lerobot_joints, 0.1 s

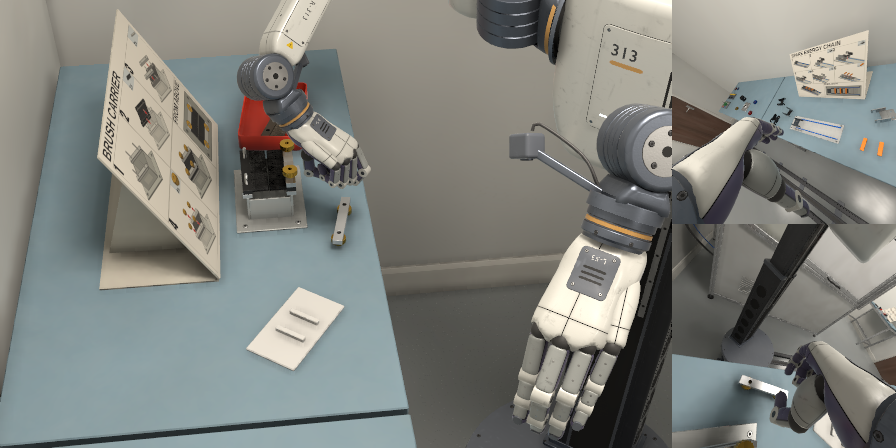R joints 80 117 -115 114 -63 72 61, 162 -460 955, -1 0 -100, -21 98 0, 16, tips 17 25 106, 17 68 108, 6 44 74, -10 40 66, -21 39 59. L joints 94 23 -66 87 59 -97 56, 629 68 1285, 0 0 -100, -100 0 0, 96, tips 15 12 123, 21 -106 124, 4 -106 125, -13 -107 122, -28 -104 102. Torso joints 809. Camera 1237 217 1998, -63 -40 -66, -52 85 -1
{"right_j1.pos": 79.9, "right_j2.pos": 116.8, "right_j3.pos": -114.7, "right_j4.pos": 114.4, "right_j5.pos": -62.8, "right_j6.pos": 71.9, "right_j7.pos": 60.6, "right_grip.pos": 16, "right_thumb_x.pos": 16.9, "right_thumb_y.pos": 25.4, "right_thumb_z.pos": 106.3, "right_index_x.pos": 17.3, "right_index_y.pos": 68.2, "right_index_z.pos": 107.7, "right_middle_x.pos": 6.4, "right_middle_y.pos": 43.5, "right_middle_z.pos": 74.2, "right_ring_x.pos": -9.7, "right_ring_y.pos": 40.2, "right_ring_z.pos": 65.9, "right_little_x.pos": -21.1, "right_little_y.pos": 38.8, "right_little_z.pos": 59.3, "left_j1.pos": 94.4, "left_j2.pos": 22.5, "left_j3.pos": -66.4, "left_j4.pos": 87.0, "left_j5.pos": 59.4, "left_j6.pos": -97.1, "left_j7.pos": 56.3, "left_grip.pos": 100, "left_thumb_x.pos": 15.1, "left_thumb_y.pos": 12.0, "left_thumb_z.pos": 123.1, "left_index_x.pos": 21.1, "left_index_y.pos": -105.7, "left_index_z.pos": 124.2, "left_middle_x.pos": 4.0, "left_middle_y.pos": -106.2, "left_middle_z.pos": 125.3, "left_ring_x.pos": -12.5, "left_ring_y.pos": -106.9, "left_ring_z.pos": 121.5, "left_little_x.pos": -28.1, "left_little_y.pos": -104.4, "left_little_z.pos": 102.2, "t1.pos": 809.2}

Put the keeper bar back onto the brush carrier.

{"right_j1.pos": 78.6, "right_j2.pos": 112.0, "right_j3.pos": -118.2, "right_j4.pos": 114.3, "right_j5.pos": -65.7, "right_j6.pos": 69.9, "right_j7.pos": 55.0, "right_grip.pos": 16, "right_thumb_x.pos": 16.8, "right_thumb_y.pos": 25.3, "right_thumb_z.pos": 106.3, "right_index_x.pos": 17.3, "right_index_y.pos": 68.1, "right_index_z.pos": 107.6, "right_middle_x.pos": 6.4, "right_middle_y.pos": 43.6, "right_middle_z.pos": 74.3, "right_ring_x.pos": -9.7, "right_ring_y.pos": 40.4, "right_ring_z.pos": 65.6, "right_little_x.pos": -20.8, "right_little_y.pos": 38.9, "right_little_z.pos": 58.9, "left_j1.pos": 94.4, "left_j2.pos": 22.6, "left_j3.pos": -66.4, "left_j4.pos": 87.2, "left_j5.pos": 59.4, "left_j6.pos": -97.1, "left_j7.pos": 56.4, "left_grip.pos": 100, "left_thumb_x.pos": 15.1, "left_thumb_y.pos": 12.0, "left_thumb_z.pos": 123.1, "left_index_x.pos": 21.1, "left_index_y.pos": -105.7, "left_index_z.pos": 124.2, "left_middle_x.pos": 4.0, "left_middle_y.pos": -106.2, "left_middle_z.pos": 125.3, "left_ring_x.pos": -12.5, "left_ring_y.pos": -106.9, "left_ring_z.pos": 121.5, "left_little_x.pos": -28.1, "left_little_y.pos": -104.4, "left_little_z.pos": 102.2, "t1.pos": 809.0}
